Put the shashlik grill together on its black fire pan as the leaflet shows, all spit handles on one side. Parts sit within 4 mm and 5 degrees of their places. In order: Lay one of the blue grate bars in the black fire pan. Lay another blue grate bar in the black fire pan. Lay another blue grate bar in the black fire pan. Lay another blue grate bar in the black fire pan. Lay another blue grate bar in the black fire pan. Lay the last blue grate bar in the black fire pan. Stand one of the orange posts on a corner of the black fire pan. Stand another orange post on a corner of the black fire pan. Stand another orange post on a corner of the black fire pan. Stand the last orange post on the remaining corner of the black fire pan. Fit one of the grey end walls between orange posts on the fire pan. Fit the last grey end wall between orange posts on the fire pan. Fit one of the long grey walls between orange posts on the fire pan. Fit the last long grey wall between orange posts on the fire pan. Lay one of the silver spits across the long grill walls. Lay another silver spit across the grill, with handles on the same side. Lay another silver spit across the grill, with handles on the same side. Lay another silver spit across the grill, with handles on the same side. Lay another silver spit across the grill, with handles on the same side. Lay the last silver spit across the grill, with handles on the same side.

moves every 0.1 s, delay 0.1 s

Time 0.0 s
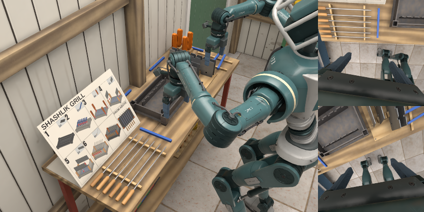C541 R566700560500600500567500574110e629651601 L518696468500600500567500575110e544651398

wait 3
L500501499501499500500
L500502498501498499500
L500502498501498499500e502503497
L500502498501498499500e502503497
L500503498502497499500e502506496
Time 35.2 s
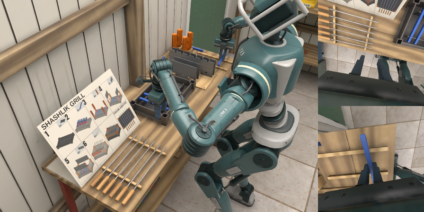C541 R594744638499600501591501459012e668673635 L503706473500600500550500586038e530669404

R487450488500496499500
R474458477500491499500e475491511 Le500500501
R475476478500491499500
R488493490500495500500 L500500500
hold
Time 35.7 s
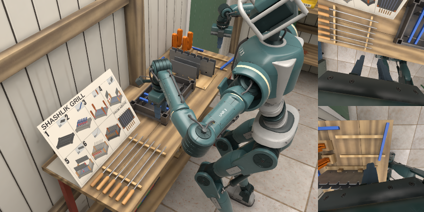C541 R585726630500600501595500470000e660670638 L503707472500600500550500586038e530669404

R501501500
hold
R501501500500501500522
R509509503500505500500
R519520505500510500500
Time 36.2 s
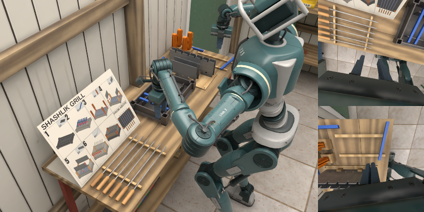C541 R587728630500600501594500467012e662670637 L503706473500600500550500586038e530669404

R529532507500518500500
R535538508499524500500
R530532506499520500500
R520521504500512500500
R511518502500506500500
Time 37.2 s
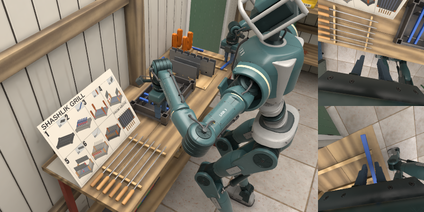C541 R604754634500600500577500436022e674673632 L503706473500600500550500586038e530669404

R500505500
R500502500
hold
hold
R500500500500500500478
hold
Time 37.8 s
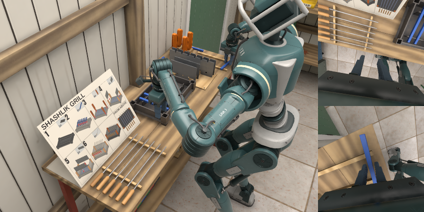C541 R604756634500600500577500436022e674673632 L503706473500600500550500586038e530669404

hold
hold
R500498500
R500488500
R500475500
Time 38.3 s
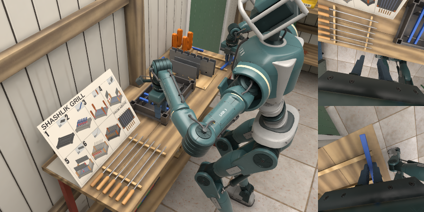C541 R604755634500600500577500436011e675673632 L503706473500600500550500586038e530669404

R500461500
R498451499
R491449493500502500500
R480454485500504499500
R466469475500510499500
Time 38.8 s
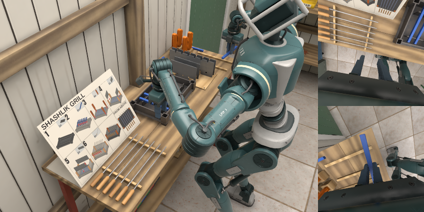C541 R601732632500600500575500434011e675672632 L503706473500600500550500586038e530669404

R455485467500517500500e449492524 Le500500501
R450495463500521500500
R449498463501524501500
R449500462500526501500
R449500462500527501500
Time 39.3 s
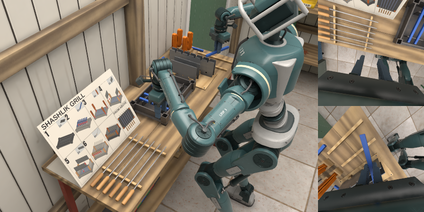C541 R576725613500600501548500412011e641668642 L503706473500600500550500586038e530669404

R449500462500529500500e431494498
R449499462500529501500e432492490
R449499462500529501500e435495484
R448499462500528501500e440497480
R448500463499527501500e441498473
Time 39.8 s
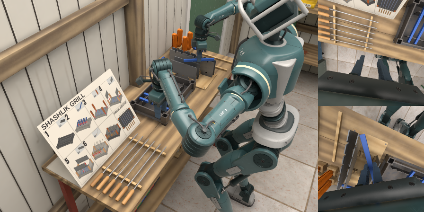C541 R548725592501600501496501400011e604665635 L503706473500600500550500586038e530669404

R448500463500526501500e444499468
R449502463500523501500e449501465
R451506464500521501500e454504462
R459518471500515501500
R471531480500508501500
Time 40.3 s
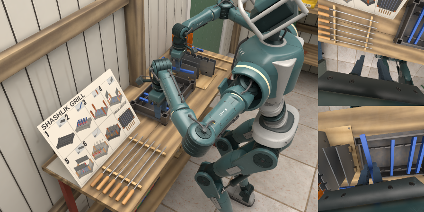C541 R521728572501600500454501411011e577667616 L503706473500600500550500586038e530669404

R484532490499504501500
R494526497
R498515501
hold
hold
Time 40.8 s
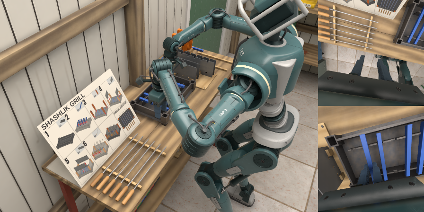C541 R514741567500600500450500414011e574673612 L503706473500600500550500586038e530669404

hold
hold
R499506501
R499512502501501500500
R499512501
R500509500
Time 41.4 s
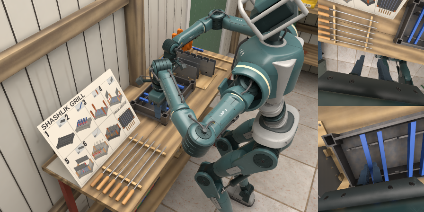C541 R514744568500600501449501414011e573675612 L503706473500600500550500586038e530669404

R500508500
R500507500
R500504500
hold
hold
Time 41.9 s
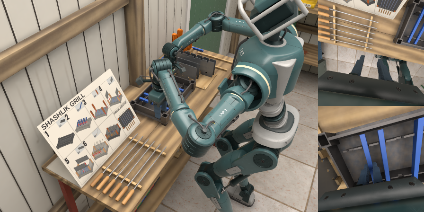C541 R514748568500600501449501414011e573677611 L503706473500600500550500586038e530669404

R500500500500500500527
hold
hold
hold
hold
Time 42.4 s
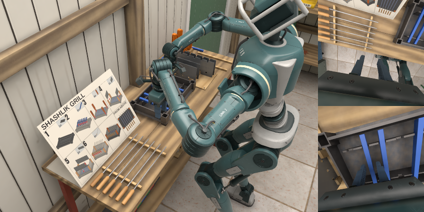C541 R514748568500600501449500414038e573677611 L503706473500600500550500586038e530669404

hold
R500498500
R501488501
R502476504
R506466516501497500500
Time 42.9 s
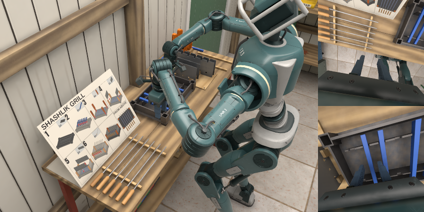C541 R514742569500600501449501414038e574674613 L503706473500600500550500586038e530669404

R511462528502492499500
R516467542503485499500
R519476552504479498500
R521481557505475498500
R521483558506473498500
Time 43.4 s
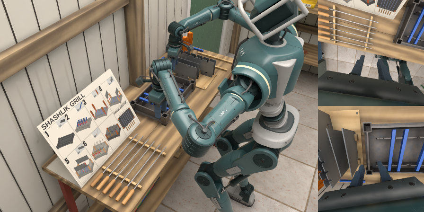C541 R523726593501600507478507403038e588665626 L503706473500600500550500586038e530669404

R521484558507471499500
R520483558508469500500e539489521
R520483558508469501500e542489519
R519483557507470501500
R519484557507471501500
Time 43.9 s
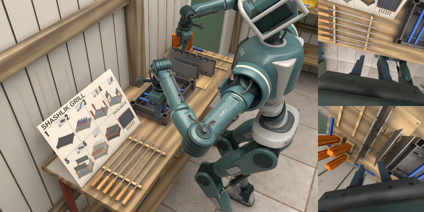C541 R534717625492598519533521408038e610660637 L503706473500600500550500586038e530669404

R518484556506473502500
R518484552505477503500
R517485547504482503500
R513489537503488502500
R508493524501493501500
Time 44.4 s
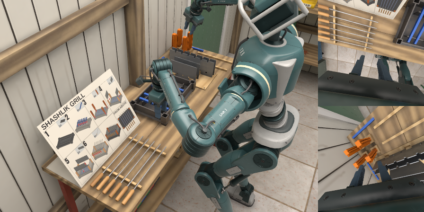C541 R544709652479595522564530429038e630661641 L503706473500600500550500586038e530669404

R503497511
R501499504501499500500
R500500500
hold
B500500501
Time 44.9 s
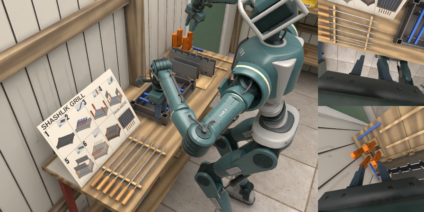C541 R545708655478595522566531431038e632661642 L503706473500600500550500586038e530669404

B500500510
B500500527
B500499545
B500499556
B500500559
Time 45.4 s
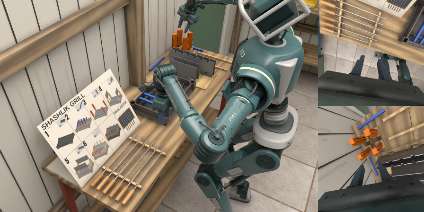C541 R527708645476595519574531440038e615661643 L509706459500600500539500592038e543669395

B500500555
B500499545
B500499528
hold
hold
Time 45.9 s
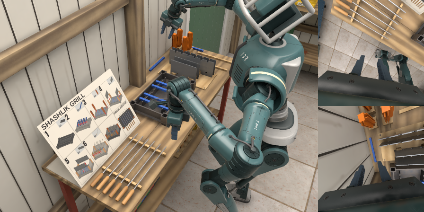C541 R510708631473595516581531451038e597661641 L517706445500600500526500597038e560669386

R495513501 B500500500
R490528502
R484543503
R481553504
R480558504
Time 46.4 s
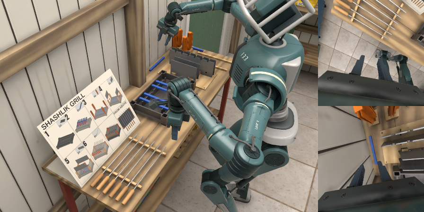C541 R503726633474595516581531451038e591667640 L517706445500600500526500597038e560669386

R480555504
R484542503
R490528502
R495514501
hold
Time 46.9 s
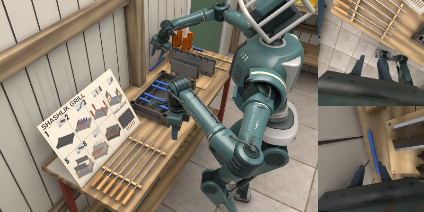C541 R496746634473595516581531451038e583676636 L517706445500600500526500597038e560669386

R500500499
hold
R500502500500499500481
R500510499
R501519498500500499500e495504497
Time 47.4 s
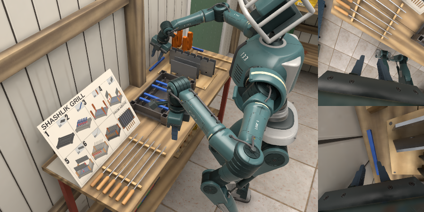C541 R496747634473595516582531452025e583676636 L517706445500600500526500597038e560669386

R501522499
R499520500
R500517500
R500512500
R500507500
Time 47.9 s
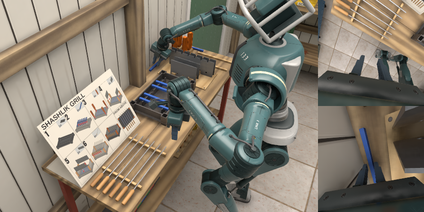C541 R496757634474595516582530451019e581680635 L517706445500600500526500597038e560669386

R500502500
hold
hold
R500501500500500500481
hold
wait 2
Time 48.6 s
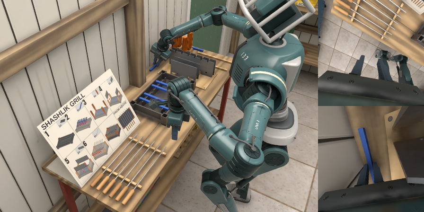C541 R497758634474595516582531451013e581680635 L517706445500600500526500597038e560669386

hold
hold
R499498500
R499492500
R500487500
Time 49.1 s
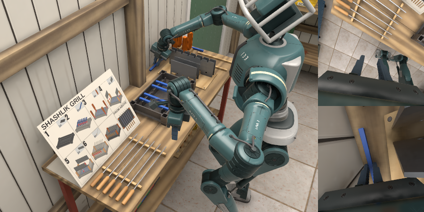C541 R496756633474595516582530451012e581679635 L517706445500600500526500597038e560669386

R500484500
R500488500
R500494500
hold
hold
